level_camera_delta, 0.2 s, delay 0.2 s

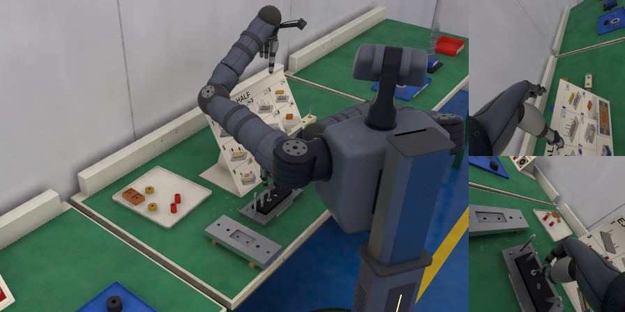R 112 1026 1331, -11 99 1, -99 -11 6, 0, tips 15 39 125, 16 55 126, 7 44 66, -10 41 59, -21 41 53. L 121 763 1670, 0 100 0, -1 0 -100, 96, tips 15 12 123, 21 -106 124, 4 -106 125, -13 -107 122, -28 -104 102. Base. Camera 1115, 0 57 82, 100 0 0

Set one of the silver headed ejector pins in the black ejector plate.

R501502500500500500500t501508498i501492497m500500500r500500500l500500500 B500500500
